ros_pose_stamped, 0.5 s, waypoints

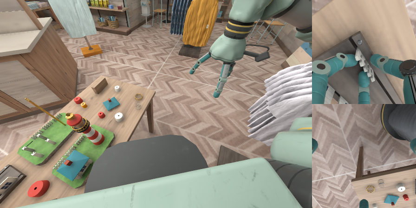R 383 -280 1082, 0 0 -100, -23 97 0, 142, tips 0 -82 147, 71 41 147, -71 41 147. L 45 820 772, 0 0 -100, 52 85 0, 24, tips 0 20 147, 17 -10 146, -17 -10 147. Base. Camera 97 -11 1339, 61 -10 -79, -17 -99 0
right_pose: {position: {x: 0.3826, y: -0.2797, z: 1.0822}, orientation: {x: 0.117, y: -0.993, z: 0.002, w: 0.000}}
right_gripper: {position: 0.1421}
right_thumb: {thumb_x: 0.0000, thumb_y: -0.0818, thumb_z: 0.1467}
right_index: {index_x: 0.0707, index_y: 0.0408, index_z: 0.1467}
right_middle: {middle_x: -0.0707, middle_y: 0.0408, middle_z: 0.1467}
left_pose: {position: {x: 0.0452, y: 0.8197, z: 0.7719}, orientation: {x: -0.272, y: -0.962, z: 0.000, w: 0.002}}
left_gripper: {position: 0.0237}
left_thumb: {thumb_x: 0.0000, thumb_y: 0.0201, thumb_z: 0.1466}
left_index: {index_x: 0.0169, index_y: -0.0101, index_z: 0.1463}
left_middle: {middle_x: -0.0172, middle_y: -0.0099, middle_z: 0.1467}
base: {forward: 0.0000, left: 0.0000, turn_left: 0.000}

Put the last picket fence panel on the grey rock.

right_pose: {position: {x: 0.3826, y: -0.2802, z: 1.0821}, orientation: {x: 0.116, y: -0.993, z: 0.001, w: 0.000}}
right_middle: {middle_x: -0.0707, middle_y: 0.0408, middle_z: 0.1468}
left_pose: {position: {x: 0.0449, y: 0.8194, z: 0.7706}, orientation: {x: -0.267, y: -0.964, z: 0.003, w: -0.003}}
left_gripper: {position: 0.0058}
left_thumb: {thumb_x: 0.0000, thumb_y: 0.0101, thumb_z: 0.1466}
left_index: {index_x: 0.0094, index_y: -0.0051, index_z: 0.1464}
left_middle: {middle_x: -0.0088, middle_y: -0.0047, middle_z: 0.1467}
base: {forward: 0.0001, left: -0.0001, turn_left: -0.001}
